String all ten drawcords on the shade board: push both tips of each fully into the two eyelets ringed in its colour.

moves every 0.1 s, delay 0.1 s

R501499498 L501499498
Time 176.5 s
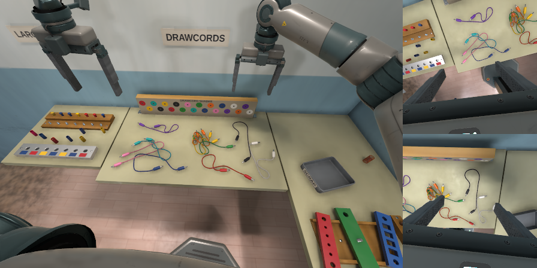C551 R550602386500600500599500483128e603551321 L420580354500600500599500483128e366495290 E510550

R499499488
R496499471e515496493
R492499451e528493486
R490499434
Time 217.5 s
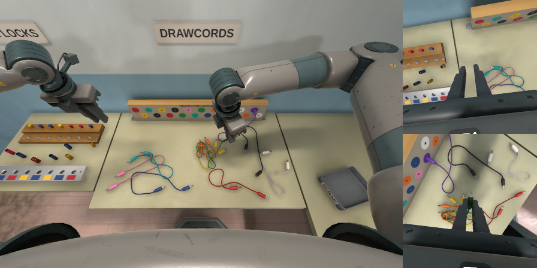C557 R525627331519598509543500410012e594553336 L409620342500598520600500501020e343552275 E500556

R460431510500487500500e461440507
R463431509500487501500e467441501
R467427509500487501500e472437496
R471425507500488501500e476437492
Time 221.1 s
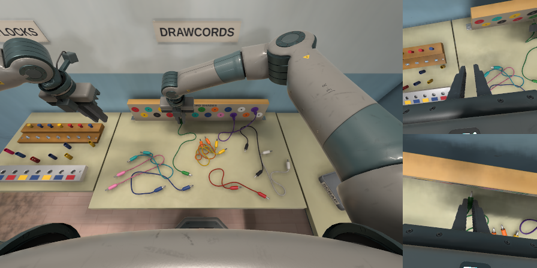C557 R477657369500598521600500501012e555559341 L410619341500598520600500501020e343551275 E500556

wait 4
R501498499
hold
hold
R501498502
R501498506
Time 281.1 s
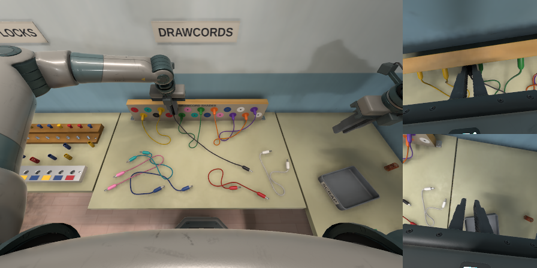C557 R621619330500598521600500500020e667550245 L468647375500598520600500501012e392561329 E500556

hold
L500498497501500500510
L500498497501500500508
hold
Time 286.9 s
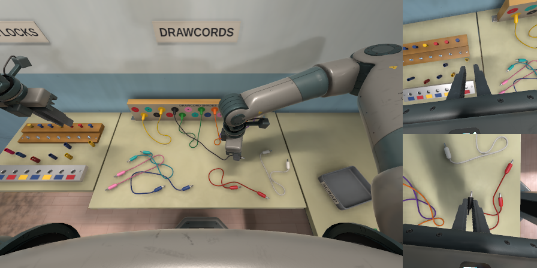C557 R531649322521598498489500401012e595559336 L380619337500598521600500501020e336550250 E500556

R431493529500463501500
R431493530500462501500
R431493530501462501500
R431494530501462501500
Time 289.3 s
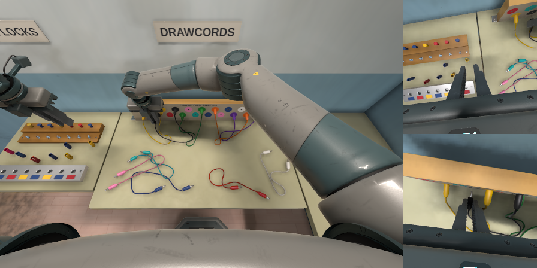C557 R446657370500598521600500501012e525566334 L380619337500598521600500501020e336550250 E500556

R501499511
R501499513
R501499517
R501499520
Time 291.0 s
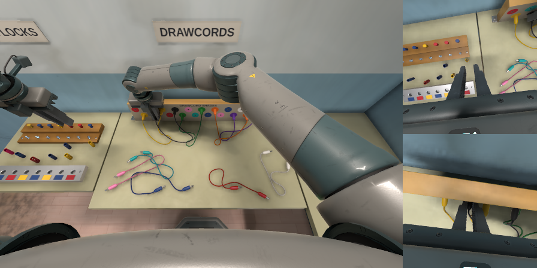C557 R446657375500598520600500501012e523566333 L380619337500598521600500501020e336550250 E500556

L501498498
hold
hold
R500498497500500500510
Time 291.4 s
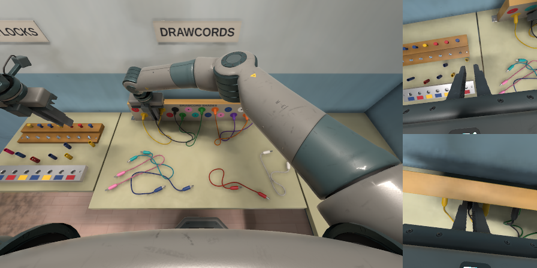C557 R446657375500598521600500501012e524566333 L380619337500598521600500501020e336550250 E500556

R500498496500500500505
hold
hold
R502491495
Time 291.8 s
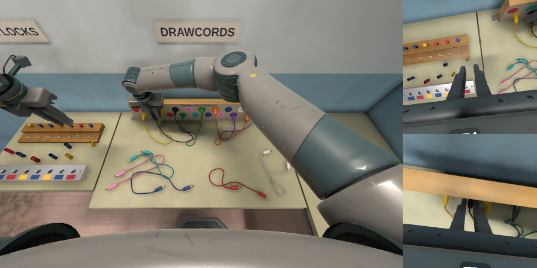C557 R446657374500598521600500501017e523566333 L380619337500598521600500501020e336550250 E500556

R501476487
R502464471500505501500
R503461452500514500500
R507470435500523500500
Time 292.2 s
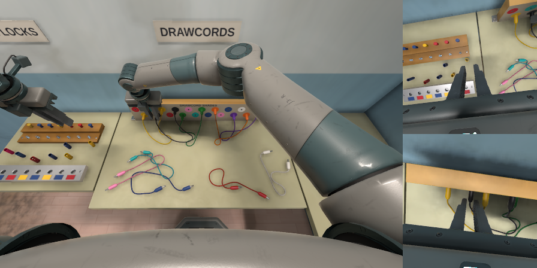C557 R446648367501598521600500496017e527559335 L380619337500598521600500501020e336550250 E500556

R510482424500528500500
R513495419499531500509
R514503418499532500500
R515507417499532499500
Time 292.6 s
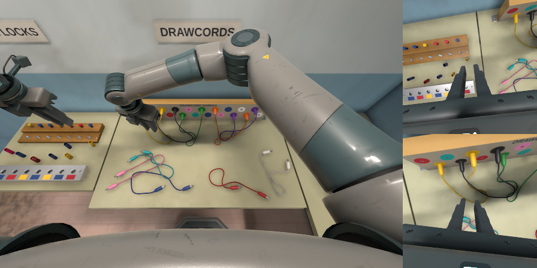C557 R450644342507598520593501463026e527556336 L380619337500598521600500501020e336550250 E500556

R515509417499532499500
R515510416499532499500
R515511417499532500500
R515514419499532500500
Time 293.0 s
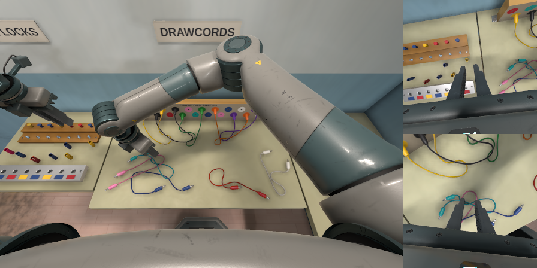C557 R454647316514598516574501433026e522559333 L380619337500598521600500501020e336550250 E500556

R514521424499531500500
R512528437499526499500
R508534456499517499500
R505529475500509500500e494531491
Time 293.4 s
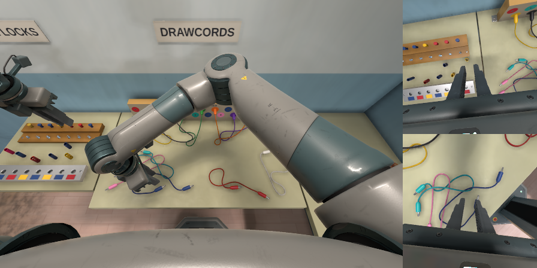C557 R458657293518598510550500413026e516569330 L380619337500598521600500501020e336550251 E500556

R503519489500504500500
hold
hold
R501499499
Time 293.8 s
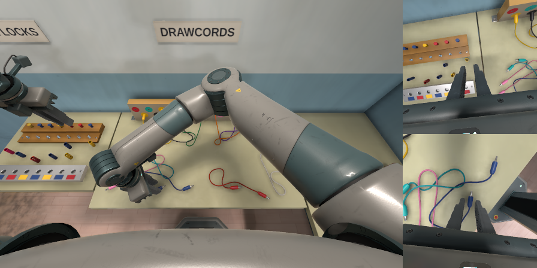C557 R458661292518598510548500412026e516574328 L380619337500598521600500501020e336550251 E500556

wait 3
R501509499
R501518499500499500500
R501520498e501517496
R501513498e502517496
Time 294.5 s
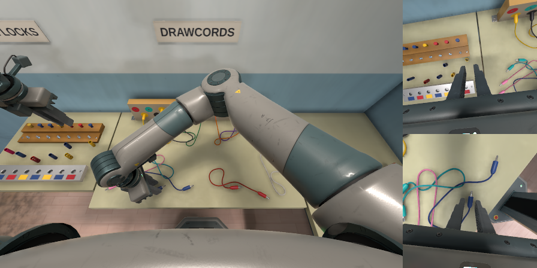C557 R459664292519598510548500412026e516577328 L380619337500598521600500501020e336550251 E500556

Re504513498
R501502499500500501474
R501500500
hold
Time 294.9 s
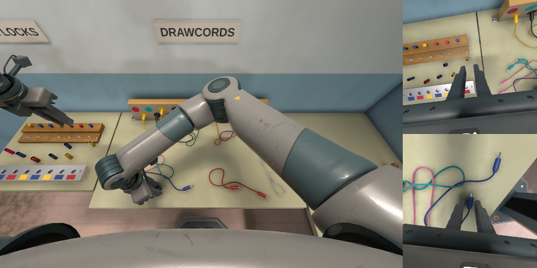C557 R459667292518598510548500413013e517580327 L380619337500598521600500501020e336550251 E500556

hold
R501496499
R501482500500499500500
R500463501500498500500
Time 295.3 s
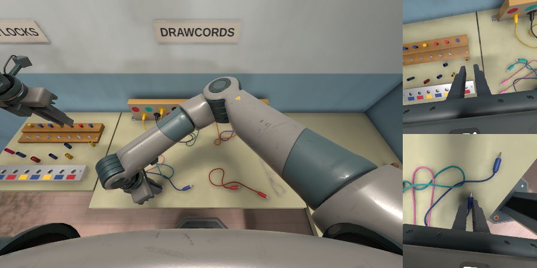C557 R459665292518598510549500413012e517580327 L380619337500598521600500501020e336550251 E500556

R498442505500495500500
R496429509500493500500
R494422514500491499500
R492421518500491499500
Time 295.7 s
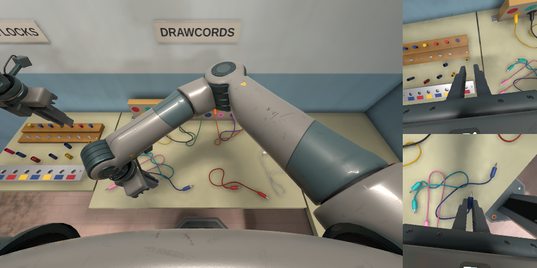C557 R457645295517598511554500416012e518566331 L380619337500598521600500501020e336550251 E500556

R490421521500490499500
R489421523500490500500
R490421523501490500500e500434499
R491420521501490500500e503419495
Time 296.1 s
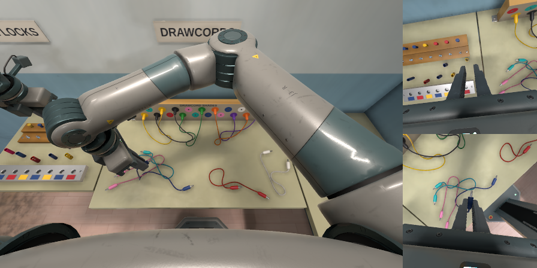C557 R454619302516598513563500423012e518549332 L380619337500598521600500501020e336550250 E500556

R492419518501490500500e503419491
R493418515500490500500e506419486
R494418512500490500500e507424482
R496417510500490500500e508424477
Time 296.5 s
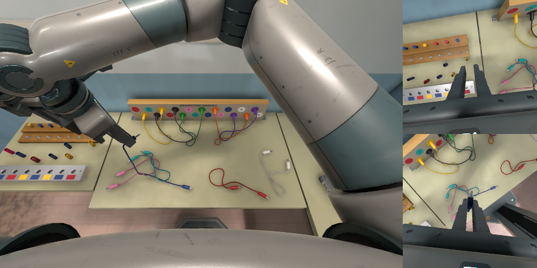C557 R451589308514598515573500432012e520521328 L380619337500598521600500501020e336550250 E500556

R498417505500490500500e508431475
R501417502500491500500e510435472
R508419503500491500500e517435470
R518422505500490500500e525442473
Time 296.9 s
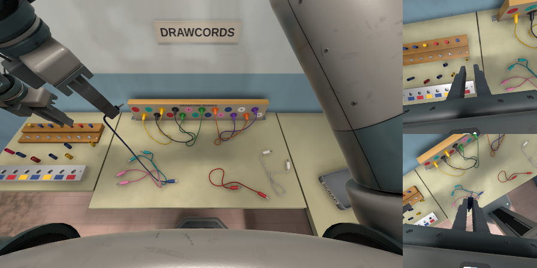C557 R450566310513598516579500439012e525498320 L380619337500598521600500501020e336550250 E500556

R535435512500490500500e540459487
R552453518500490500500e553478502
R566479524500490500500
R572503528500491499500
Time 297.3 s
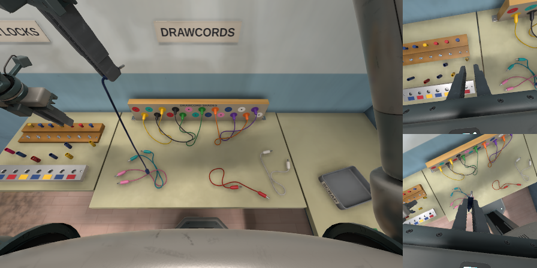C557 R467548317509598518587501450012e541487318 L380619337500598521600500501020e336550251 E500556

R571523528500491499500
R567536528500491499500
R561545528500490499500
R557551528500490499500e559540520
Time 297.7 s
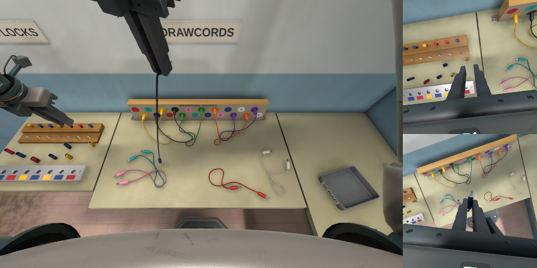C557 R486558325508598519591501458012e564496326 L380619337500598521600500501020e336550250 E500556

R553556528500490499500e555543517
R550559527500490500500e553545513
R547562527500490500500
R544563526500490500500
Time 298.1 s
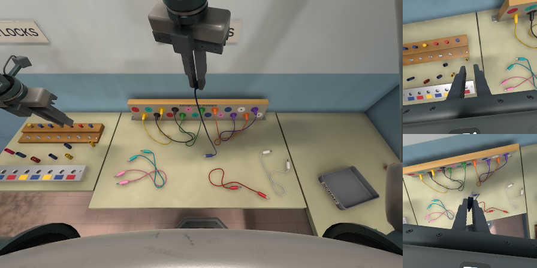C557 R502577335506598520595500469012e583511331 L380619337500598521600500501020e336550250 E500556

R542564527500491500500
R540565526500491500500
R539566526501490500500
R537568526501490500500
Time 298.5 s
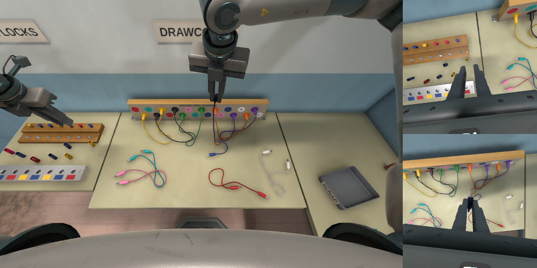C557 R515598344504598520598500480012e598528332 L380619337500598521600500501020e336550250 E500556

R535569526501490500500
R532570527500490500500
R529571527501490500500
R526570529501491500500
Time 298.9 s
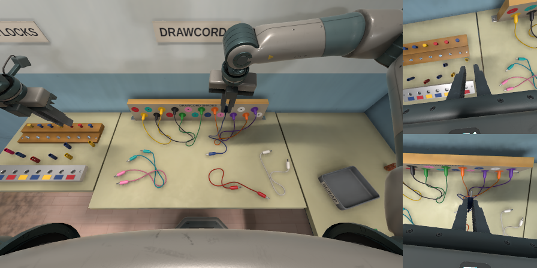C557 R526622353502598520600500491012e608545330 L380619337500598521600500501020e336550250 E500556

R521566532501492500500
R517559536501493500500
R511546535
R506533530
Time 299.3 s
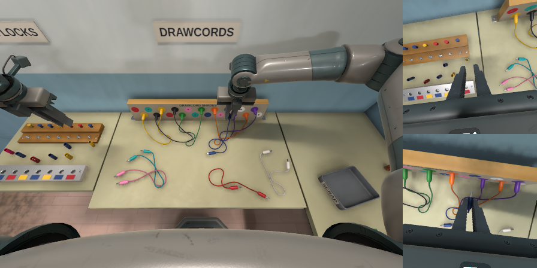C557 R532643364500598520600500500012e612558329 L380619337500598521600500501020e335550250 E500556

R502517520501499500500
R500507510
hold
hold
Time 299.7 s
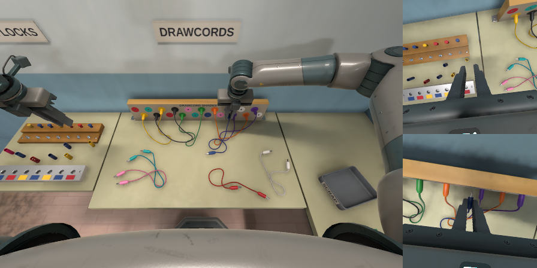C557 R532647370500598520600500501012e610561329 L380619337500598521600500501020e336550250 E500556

hold
hold
R501498503
R500498506
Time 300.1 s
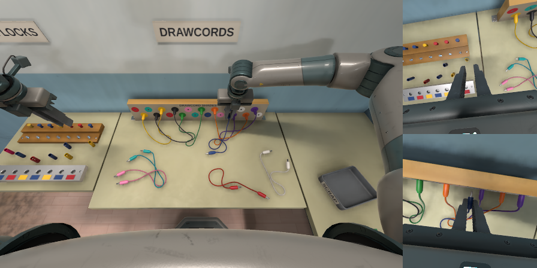C557 R532647370500598520600500501012e610561329 L380619337500598521600500501020e336550250 E500556

R500498509
R500499511
R501499513
R501499517
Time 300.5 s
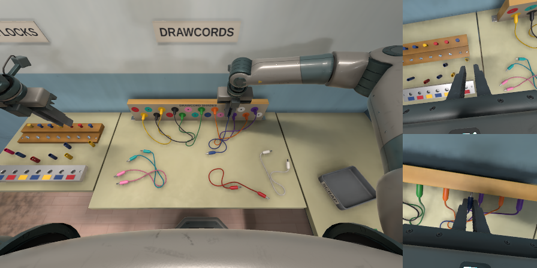C557 R532647373500598520600499501012e609560330 L380619337500598521600500501020e335550250 E500556

R500499520
R500499521
R500499520
hold
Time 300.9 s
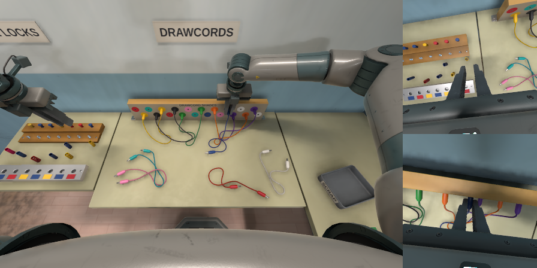C556 R532647377501599517600499501012e607561333 L380619338500598521600500501020e335550252 E500556

R500500516504500501500
hold
hold
R500499508
R500499502
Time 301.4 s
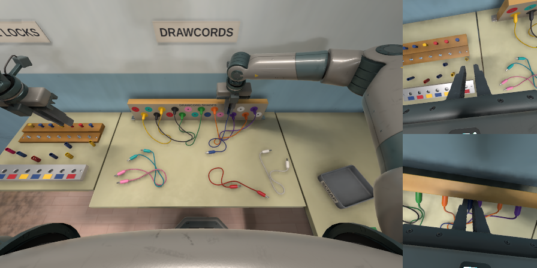C556 R532647377501599516600499501012e606561333 L379619338500598521600500501020e335550252 E500556

R500499499
R500499496
hold
hold
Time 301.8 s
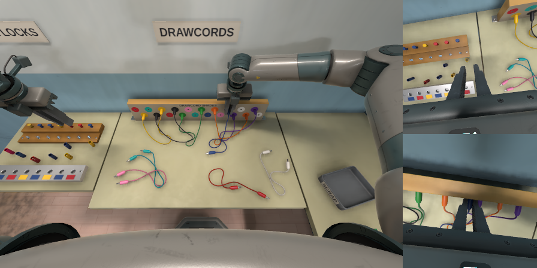C557 R532647375500598519600499500012e608561330 L380619337500598521600500501020e335550250 E500556

R499498497
hold
hold
R499498497501500501510
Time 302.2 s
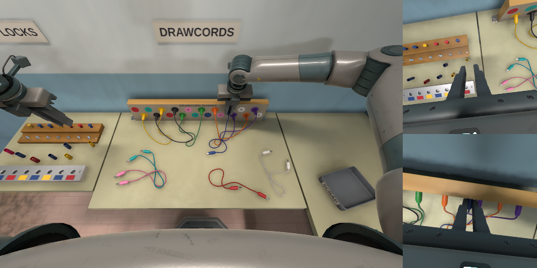C557 R532647375500598520600500500012e609561330 L380619337500598521600500501020e335550249 E500556

R499498496500500501508
hold
R501499498500500500500
R502498498 L504500500500499500506
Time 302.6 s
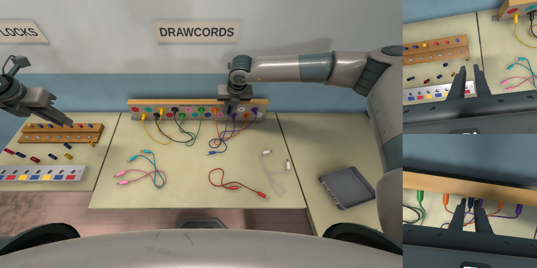C557 R532647375500598520600500500020e609561330 L380619337500598521600500501020e336550250 E500556

R502488491 L517503499500495500500
R503476480 L534507498500489500500
R513471465 L554510497500482500500e510496544
R528473455 L567513496500477500500e516495560
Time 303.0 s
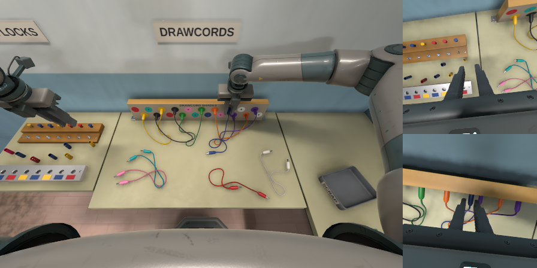C557 R532642371500598520600500501020e612557328 L386620337498598521600500508026e337550256 E500556

R545476454500500500500 L575515496500474500500e524495573
R557475461e554483463 L578517496500472500500
R565474467e557483456 L578517496500471500500
R567472471e558482450 L577516496500471499500
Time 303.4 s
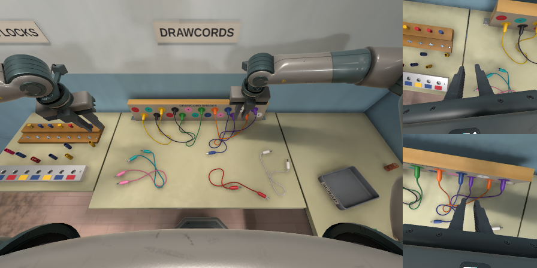C557 R546634358500598521600500501020e629552317 L409625336492598519593501536026e346548281 E500556

R568473471e557485444 L577517495500472499500
R568473473e554487440 L577517496500472499500
R564475474e548490440 L577518495500472499500
R558476477e541492443 L577517496500471500500
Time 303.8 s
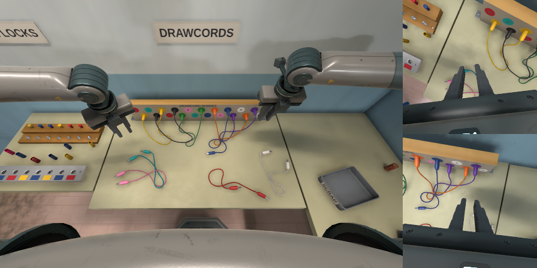C557 R568626349499598521600501501020e647548298 L434632335486598516577501564026e365551309 E500556

R546481481 L577517496501471500500
R534485486 L577517496501471500500
R519491491 L576518495501471499500
L576517496500472499500
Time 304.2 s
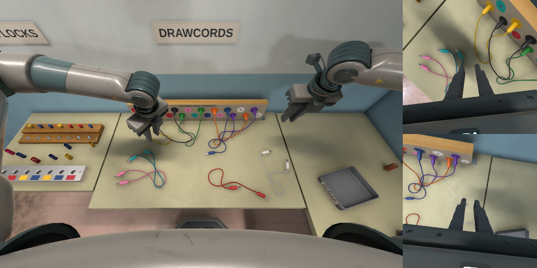C557 R583620343499598520600501501020e655547284 L462639334481598510548501588026e391559328 E500556

L575517496500472499500
L576517496501472499500
R499499499 L575518495501472499500
L574521495501472499500
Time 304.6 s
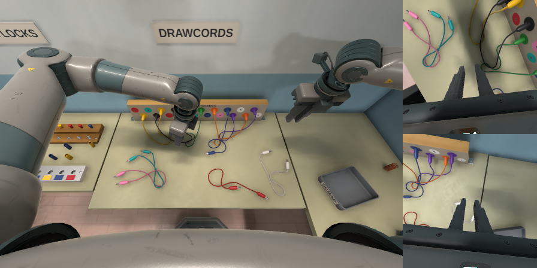C557 R584620343500598520600500501020e655546284 L488645333479598503518501598026e418568337 E500556

L569526495501473499500
L561532497501475499500
L544535497501482499500
L526534499501489499500
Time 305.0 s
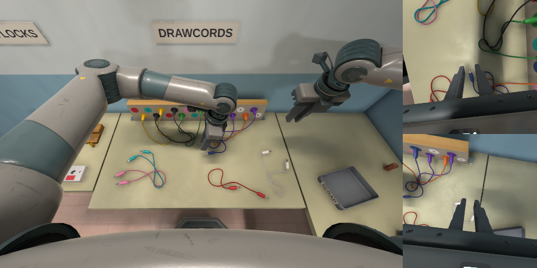C557 R584620343500598520600500501020e655546284 L507653332478598498492501600026e439578337 E500556

L511524499
L503513500
hold
hold
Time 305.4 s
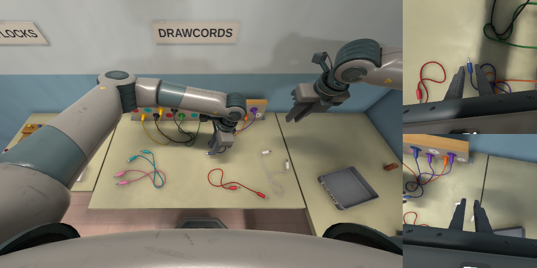C557 R584620343500598520600500501020e655546284 L512661332479598497485500599026e442582336 E500556

hold
hold
hold
L498499499
R497498498 L497499499
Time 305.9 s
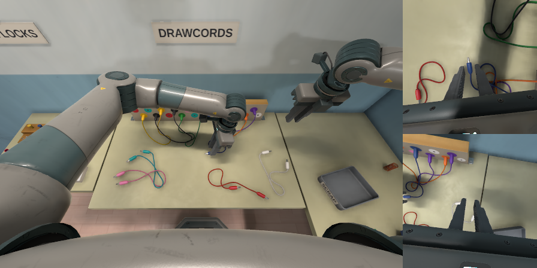C557 R584620343500598520600500501020e655546284 L512661332479598497485500599026e442582336 E500556

hold
hold
hold
R499499499
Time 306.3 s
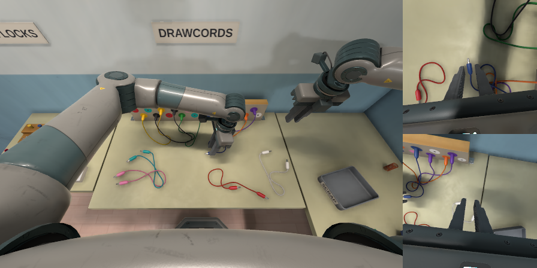C557 R583619343500598520600500501020e655546284 L511661332479598497485500599026e441582336 E500556

hold
L499500499
L499507498500499500500
L499517498
L499519498
L499515499
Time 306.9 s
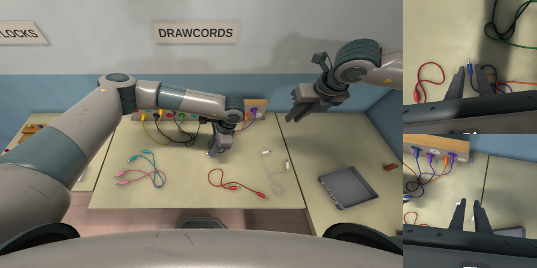C557 R583619343500598520600500501020e655546284 L511665332479598496484500599026e442584335 E500556

hold
L499502499500500499474
hold
L499499499
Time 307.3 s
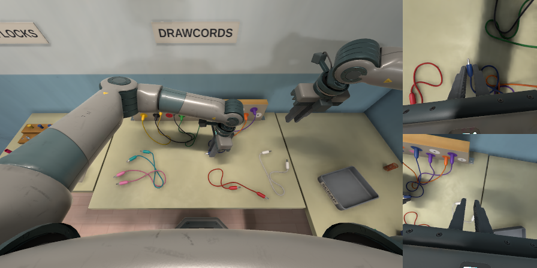C557 R583619343500598520600500501020e655546284 L511667332480598497484500599012e441585335 E500556

hold
hold
L499489500500504500500
L499475502500509500500
L498463507500521500500
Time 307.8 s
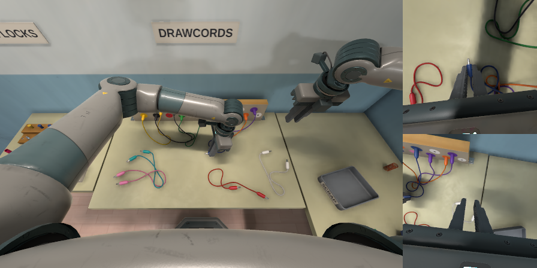C557 R583619343500598520600500501020e655546284 L511666332480598497486500599012e441584336 E500556

L497459511500534500500
L496462518500544501500
L495466524500548501500
L495472531500549501500
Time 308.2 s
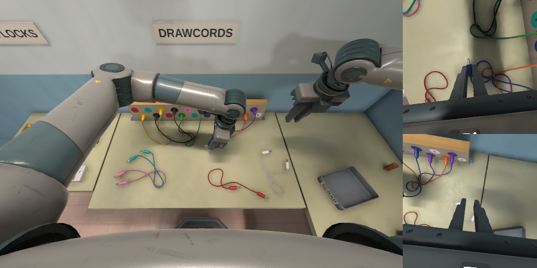C557 R583619343500598520600500501020e655546284 L511653336480598505524500597012e440572339 E500556

L494477535500549500500
L493483538500549500500
L493488540500550500500
L493495541500550500500
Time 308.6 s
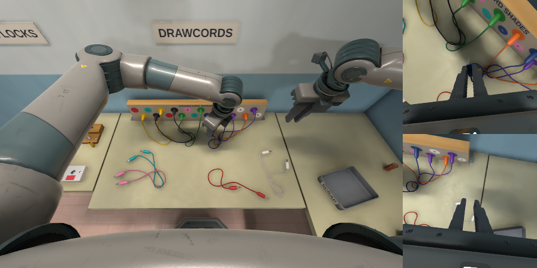C557 R583619343500598520600500501020e655546284 L509646348485598514572500570012e434563340 E500556

L494502541501550500500
L496513539501547499500
L497523536501542499500
L498528531500530500500
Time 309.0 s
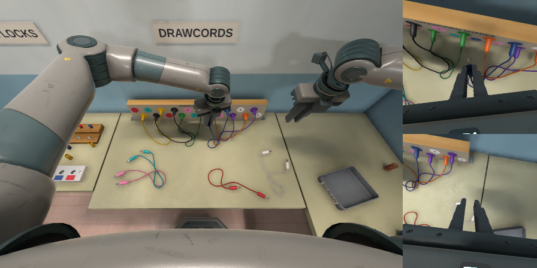C557 R583619343500598520600500501020e655546284 L508648361495598520598500521012e428561339 E500556

L498529525501517500500
L499522516
hold
hold
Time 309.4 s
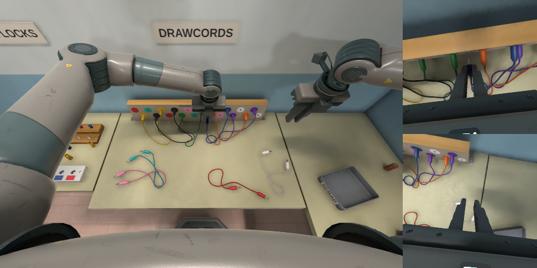C557 R583619342500598520600500501020e655546284 L507657370500598521600500501012e428566339 E500556

hold
hold
hold
L500499503499500500500
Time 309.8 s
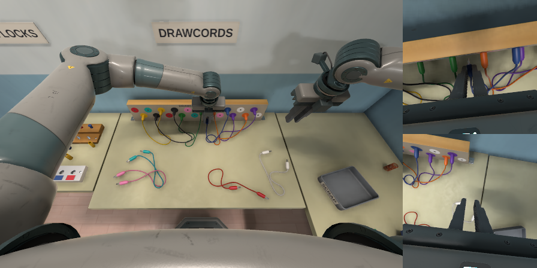C557 R583619342500598520600500501020e655546284 L507657370500598521600500501012e428566339 E500556

L500499506
L501499509
L500499510
L499499513
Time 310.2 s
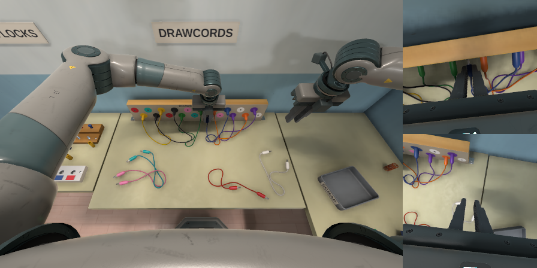C557 R583619342500598520600500501020e655546284 L508657373500598520600500501012e429566339 E500556

L499499516
L498499519
L498499521
L498499519
